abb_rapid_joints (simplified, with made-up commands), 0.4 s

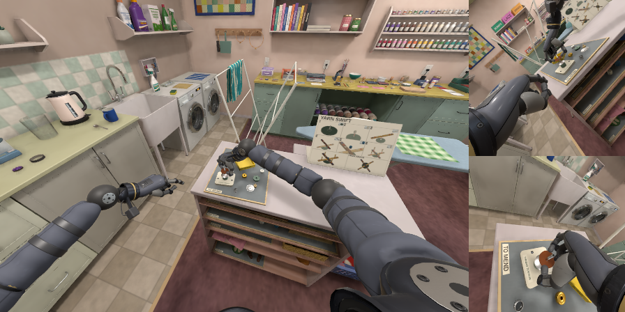R joints 54 30 -55 74 55 -58 14, 665 -140 70, -5 12 -99, 92 38 0, 20, tips 17 23 107, 17 71 107, 6 44 65, -10 41 59, -22 41 53. L joints 43 43 -52 95 80 -40 -25, 585 113 99, 20 -29 -94, -54 77 -35, 0, tips 33 -78 95, 29 -109 121, 6 -40 64, -9 -37 59, -22 -37 54. Torso joints 788. Base. Head -17 40. Camera 132 -25 629, 73 -23 -64, -29 -96 0
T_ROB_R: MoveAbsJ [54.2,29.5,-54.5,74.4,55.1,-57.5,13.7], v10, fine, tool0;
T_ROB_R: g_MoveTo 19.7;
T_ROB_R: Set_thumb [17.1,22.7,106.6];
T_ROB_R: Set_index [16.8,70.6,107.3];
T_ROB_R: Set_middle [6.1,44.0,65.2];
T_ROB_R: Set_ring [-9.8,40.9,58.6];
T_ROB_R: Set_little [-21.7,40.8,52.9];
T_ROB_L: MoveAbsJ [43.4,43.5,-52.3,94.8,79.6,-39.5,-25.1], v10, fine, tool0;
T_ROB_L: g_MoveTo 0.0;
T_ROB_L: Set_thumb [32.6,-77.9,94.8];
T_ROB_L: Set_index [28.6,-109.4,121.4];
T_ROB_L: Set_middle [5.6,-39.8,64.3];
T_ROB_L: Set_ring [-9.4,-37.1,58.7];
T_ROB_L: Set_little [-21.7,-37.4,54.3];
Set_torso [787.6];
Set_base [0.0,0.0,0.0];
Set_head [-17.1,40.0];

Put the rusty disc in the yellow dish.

T_ROB_R: MoveAbsJ [57.0,30.4,-53.3,77.4,56.3,-62.2,15.1], v100, fine, tool0;
T_ROB_R: g_MoveTo 4.6;
T_ROB_R: Set_thumb [17.1,26.8,105.5];
T_ROB_R: Set_index [17.3,67.0,106.1];
T_ROB_R: Set_middle [6.1,44.9,64.3];
T_ROB_R: Set_ring [-9.8,41.5,57.4];
T_ROB_R: Set_little [-21.5,41.5,51.7];
T_ROB_L: Set_thumb [32.6,-78.5,94.8];
T_ROB_L: Set_index [29.0,-109.6,121.9];
T_ROB_L: Set_middle [5.6,-39.8,64.2];
T_ROB_L: Set_ring [-9.4,-37.2,58.6];
T_ROB_L: Set_little [-21.6,-38.0,54.0];
Set_head [-17.0,40.0];
